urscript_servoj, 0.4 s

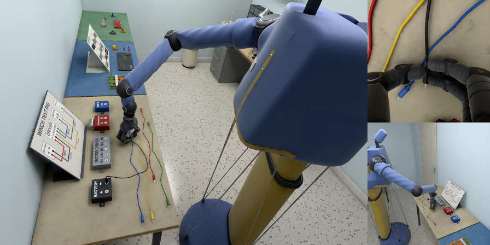R joints 66 33 -100 91 -66 -24 93, 704 -163 4, 5 -3 -100, 60 80 1, 3, tips 0 -17 157, 15 7 160, -15 10 160. Torso joints 931. Base. Camera 407 807 1017, -1 -77 -64, -99 -9 13
servoj([1.1509, 0.5724, -1.7505, 1.5943, -1.1599, -0.4251, 1.6172])
rq_move(250)
set_thumb([0.000, -0.017, 0.157])
set_index([0.015, 0.007, 0.160])
set_middle([-0.015, 0.010, 0.160])
set_torso([0.931])
set_base([0.000, 0.000, 0.0000])

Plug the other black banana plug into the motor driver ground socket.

servoj([1.1602, 0.5794, -1.7428, 1.6143, -1.1769, -0.4236, 1.6326])
rq_move(255)
set_thumb([0.000, -0.014, 0.157])
set_index([0.015, 0.005, 0.159])
set_middle([-0.015, 0.007, 0.159])
set_base([0.000, 0.000, 0.0001])
